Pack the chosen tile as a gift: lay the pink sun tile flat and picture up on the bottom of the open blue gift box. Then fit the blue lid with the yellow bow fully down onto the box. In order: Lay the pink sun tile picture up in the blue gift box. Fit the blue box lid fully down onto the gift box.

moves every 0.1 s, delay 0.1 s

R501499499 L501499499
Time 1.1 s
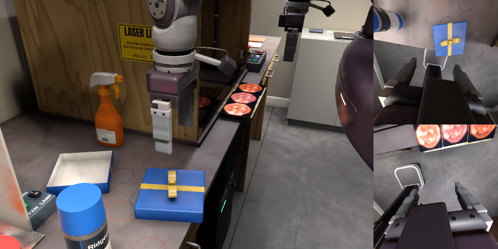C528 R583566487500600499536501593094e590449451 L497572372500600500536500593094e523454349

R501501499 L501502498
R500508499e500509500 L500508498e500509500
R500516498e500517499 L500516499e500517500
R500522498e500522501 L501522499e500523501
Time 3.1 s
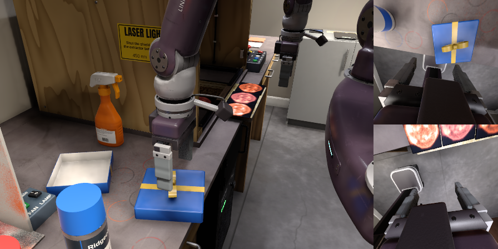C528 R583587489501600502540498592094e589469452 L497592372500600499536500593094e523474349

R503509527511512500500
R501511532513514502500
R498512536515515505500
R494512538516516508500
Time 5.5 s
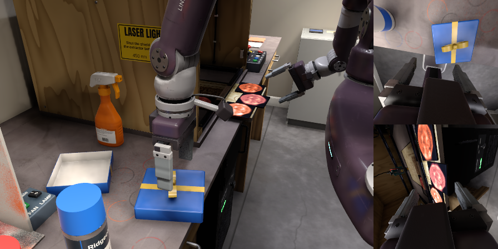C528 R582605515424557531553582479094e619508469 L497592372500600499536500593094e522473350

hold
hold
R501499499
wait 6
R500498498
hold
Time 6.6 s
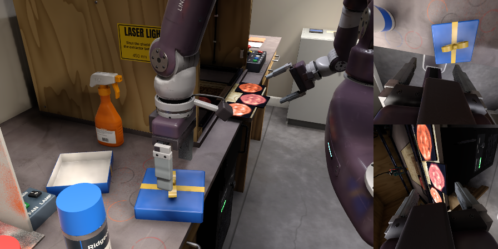C528 R583605515424557531553582478094e619509469 L497592372500600499536500593094e522473350

R501498498
hold
hold
R495508501501501502500
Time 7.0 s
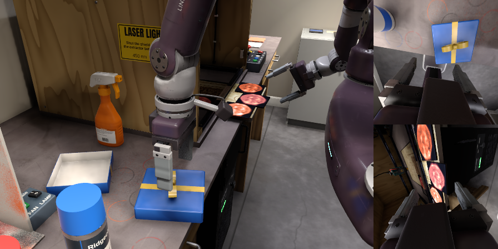C528 R583605515424557531553582478094e619508469 L497592372500600499536500593094e522473350

R489519503502502504500
R483530505503503506500
R480538507503505507500
R481538506503505506500
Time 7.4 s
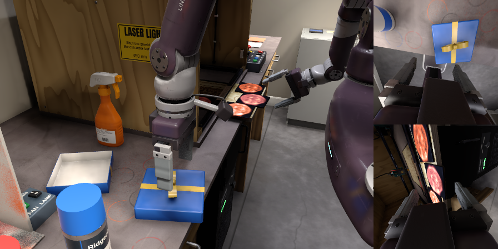C528 R578613516422553534548585479094e618518471 L497592372500600499536500593094e522473350

R486532504503504505500
R492521502
R497513500
hold
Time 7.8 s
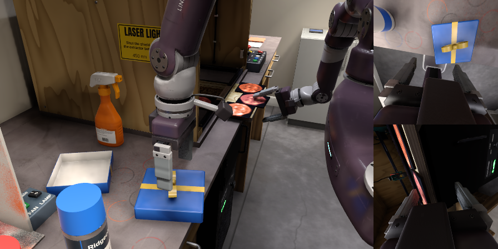C528 R572627519420546539541589479094e614535472 L497592372500600499536500593094e522473350

hold
hold
R502501498
R503500498501500500500
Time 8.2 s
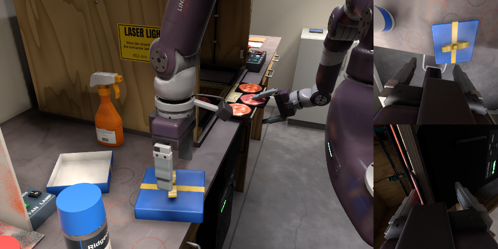C528 R571628519420545540540589480094e614537471 L497592372500600499535500593094e522473350

R504494497502500503500
R504488497503500506500
R504487498505500509500
R503488497506500512500
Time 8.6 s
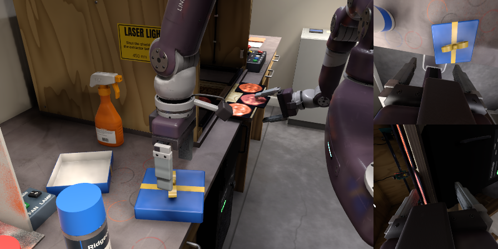C528 R573625518418539542535592483094e615537471 L497592372500600499536500593094e522473350

R503489497507500514500
R503490498507500515500
R504490497507499515500
R504490497507500514500
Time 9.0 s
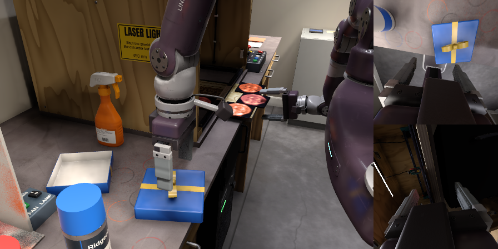C528 R574621518412517544515599492094e619545469 L497592372500600499536500593094e522473350

R503491497506500511500
R503493497504500508500
R502496498502500504500
hold
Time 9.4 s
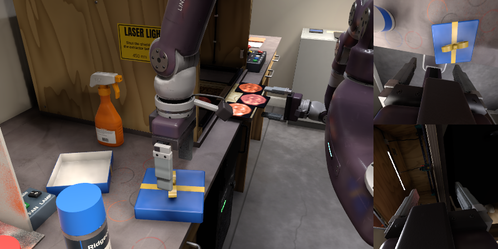C528 R575618517411501545501600499094e620553466 L497592372500600499536500593094e522473350

hold
hold
R501499498501500500460
R501499498501500500460
R500499499500500500460
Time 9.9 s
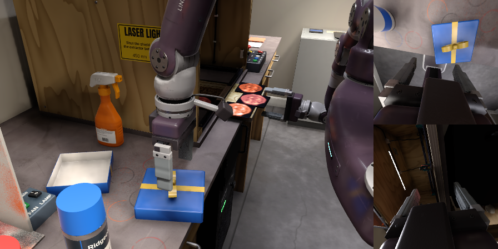C528 R575618517411500545500600501073e620554466 L497592372500600499536500593094e522473350

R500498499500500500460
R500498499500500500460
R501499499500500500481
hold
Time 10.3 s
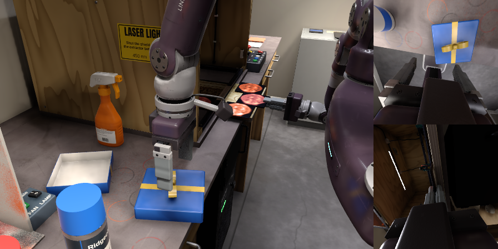C528 R575618517411500545500600500007e620554466 L497592372500600499536500593094e522473350

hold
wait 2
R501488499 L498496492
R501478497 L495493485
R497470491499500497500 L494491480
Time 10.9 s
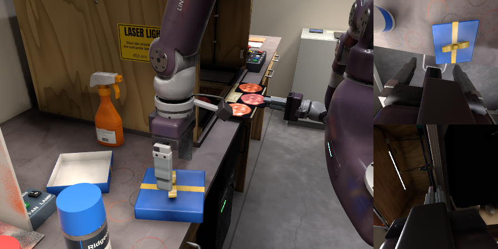C528 R575617517411501545501600500006e620552467 L497591371500600499536500593094e522473349

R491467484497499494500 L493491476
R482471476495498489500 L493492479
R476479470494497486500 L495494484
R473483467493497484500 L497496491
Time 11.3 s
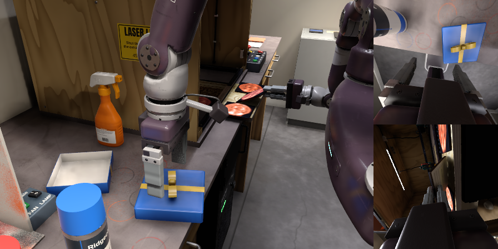C528 R572605511412512545511599495013e619530469 L493588363501600500535500594094e521470343

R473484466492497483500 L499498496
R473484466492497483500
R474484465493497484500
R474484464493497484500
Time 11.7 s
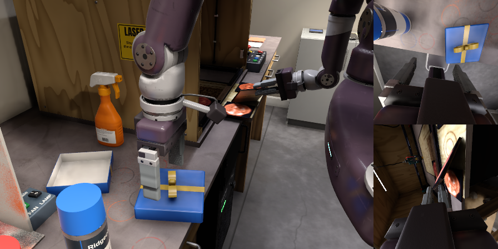C528 R560598497417539540536592484016e608507466 L492587361501600499536500593094e521469341

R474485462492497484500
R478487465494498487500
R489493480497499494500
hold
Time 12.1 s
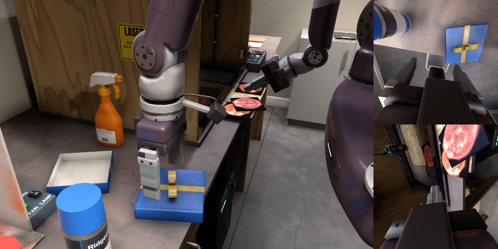C528 R549592483427560533556580477000e593488457 L492587360501600499535500593094e521469341

hold
R502500500500500501540
R506502503501498503540
R511505507501494505537
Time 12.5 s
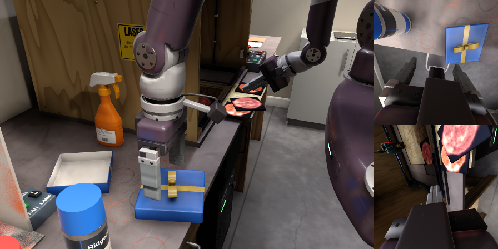C528 R549592482428561532556579476013e592487456 L493587361500600499536500593094e521469341

R518508513501491508500
R524511517502489511500
R527512518502489512500
R527512518502489512500
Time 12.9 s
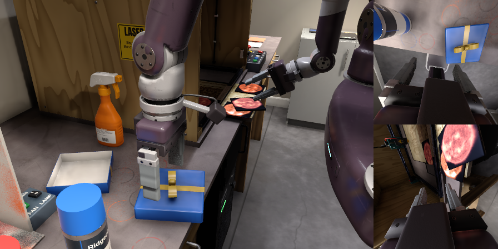C528 R556596487417551523549586485050e604497464 L492587360501600500536500593094e521469341

R526512517502488512500
R525512516502488512500
R526512517502489511500
R525513516502490511500
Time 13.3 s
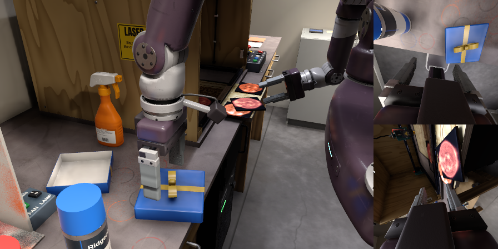C528 R567601495406534508533594495050e617516470 L493587361501600500536500593094e521469341

R519515512502491512500
R511517507501493513500
R504519503500496513500
R498520500500498512500
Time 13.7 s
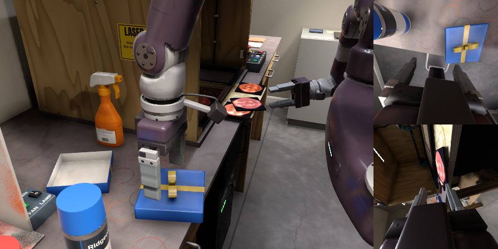C528 R576608501401516494516599500050e623539471 L493587361500600500536500593094e521469341

R491516498500499510500
R486512497500499508500
R483506497
R483501498
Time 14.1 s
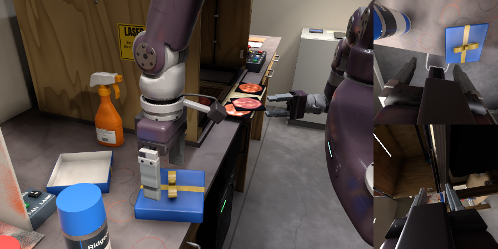C528 R573616500401501490501600500050e620560467 L493587361500600500536500593094e521469341

R489498499
hold
hold
R500499499
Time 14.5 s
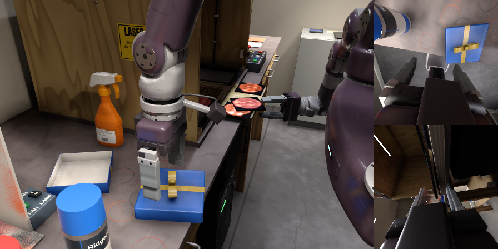C528 R569617500400500491500600500050e618560468 L492587361501600499536500593094e521469341

hold
hold
R500498499500500500460
R500498499500500500460
R500499499500500500460
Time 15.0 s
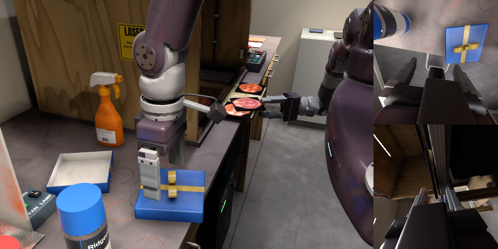C528 R569617500400500491500600500032e617560468 L492587361501600499536500593094e521469341

R500499498500500500484
hold
hold
R501499499
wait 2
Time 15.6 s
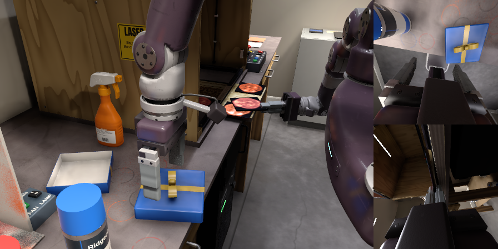C528 R569617500400500491500600500006e617560468 L493587361501600499536500593094e521469341

R501488499
R501477496
R498469487502498497500
R493468476502495493500
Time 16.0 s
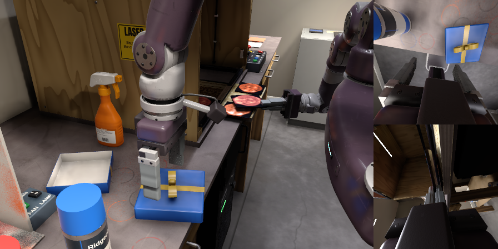C528 R569612500400501491501600500006e618553470 L493587361501600499536500593094e521469341

R487473464503492489500
R482480454504490487500
R480484450504489486500
R480485449504489485500
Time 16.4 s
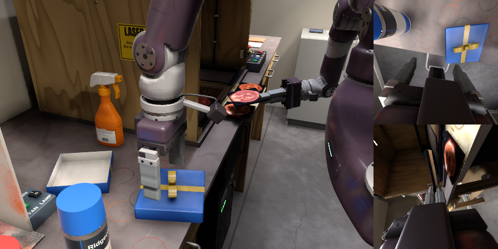C528 R563602486403517483516599504006e615527472 L493587361501600499536500593094e521469341

R481485449504490485500
R481486449504491487500
R481488449503494489500
R481490449502496492500
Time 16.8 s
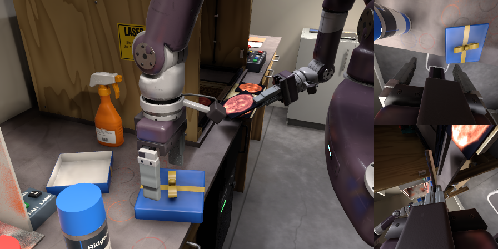C528 R554597464412539473537592513006e604505468 L492587361501600499535500593094e521469341

R480492449501498494500
R480494448501500496500
R480496448501502499500
R479497448500503500500e471502478 Le500500501
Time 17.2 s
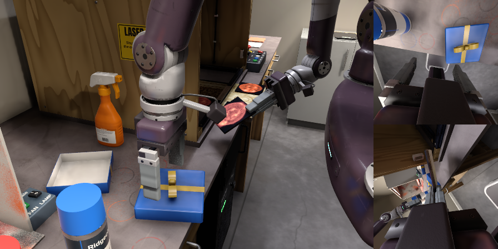C528 R545594443418550472547587516006e593496460 L492587361501600499535500593094e521469341

R478497449499504501500
R476498451499505501500
R469498458500505501500
R463498465500504501500
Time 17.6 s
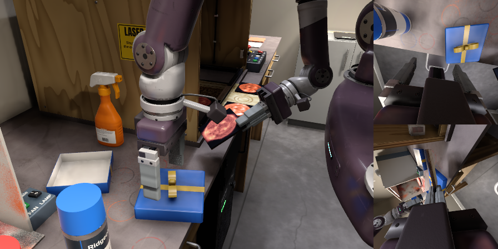C528 R534593421417550477548587512006e576498450 L492587361500600499535500593094e521469341

R458498474500503501500
R454497482500503501500
R451496490500503501500
R451496495
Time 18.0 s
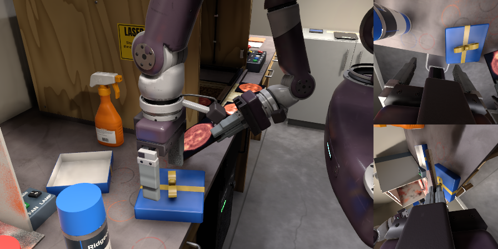C528 R516594411416551482550586510006e553497429 L492587360501600499536500593094e521469341

R451497498500502501500
R450497499500503501500
R450496499
R450496499501502501500
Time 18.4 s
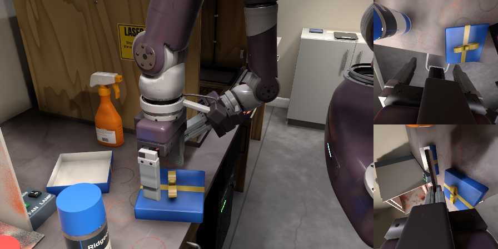C528 R494594410415551485550586508006e545495418 L492587360500600499535500593094e521469341

R451497499501502501500
R451497499500502501500
R451496499500503501500
R453496499
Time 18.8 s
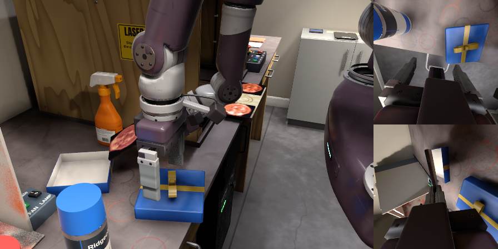C528 R472594410415551487550586507006e539497413 L492587360500600500536500593094e521469341

R462496499501502501500
R473496500
R486496499500501501500
hold
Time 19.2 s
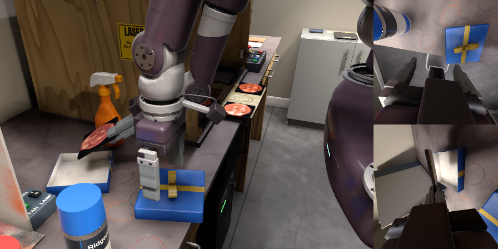C528 R455594410414551490550586506006e534501411 L492587360501600500536500593094e521469341

R500497500
hold
hold
hold
hold
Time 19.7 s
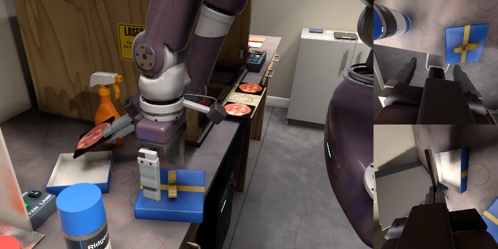C528 R454594410414550490550586506006e534501410 L492587360501600500536500593094e521469341

R501498501
hold
hold
R501499500
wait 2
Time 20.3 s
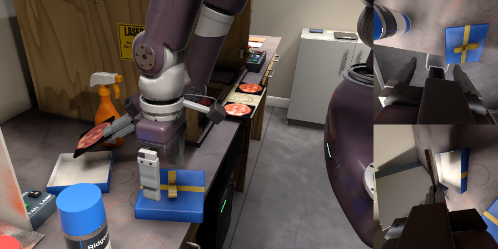C528 R454594410414550490550586506006e534501411 L492587360501600500536500593094e521469341

R494504494500500501500
R486510487
R480517482500499501500
R477522480
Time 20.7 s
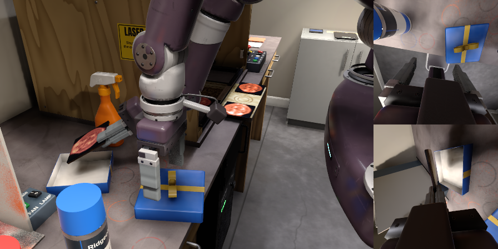C528 R449597406414550489549587506006e532505409 L492587360500600499536500593094e521469341

R481525485
R489525492500500500500
R496521496
R499515498
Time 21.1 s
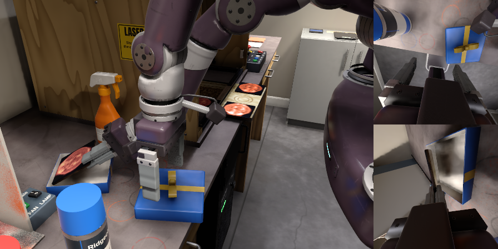C528 R442608401414550489549587506006e527518405 L492587360501600500536500593094e521469341

R501507499
R501501500
hold
hold
hold
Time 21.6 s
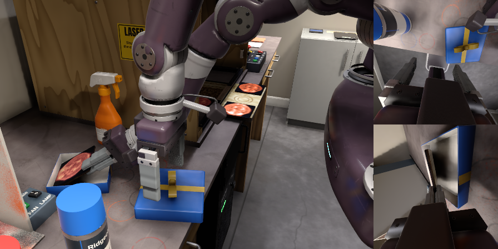C528 R441611401414549489549587506006e527523405 L492587360501600500536500593094e521469341

R501501500500500497524
R502502500500500494500
R503504500501500491500
R502503500501500491500
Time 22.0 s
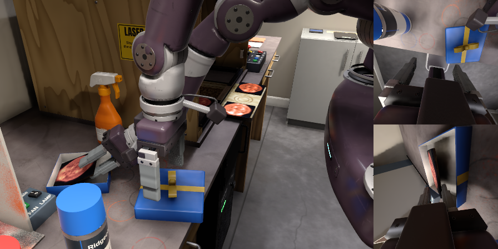C528 R442612401417554489554584506030e526522405 L492587360501600500536500593094e521469341

R503505500501500489500
R503506500501500487500
R503506500502500486500
R503505500502500486500
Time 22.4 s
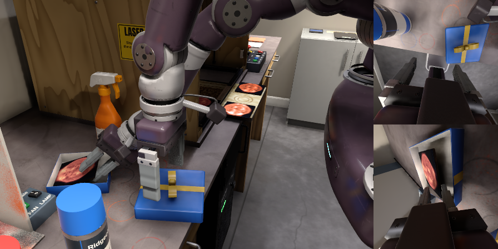C528 R442615401428568489568573508030e525519404 L492587360501600500536500593094e521469341

R504504500502500489500
R504503501501500492500
R504502500501500493500
R505501500501500494500
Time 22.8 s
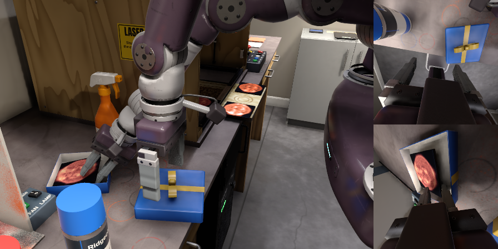C528 R443618402440579491579561509030e522517404 L492587360501600500536500593094e521469341

R507495500
R509487501
R513478501500500502500
R517474501500500503500
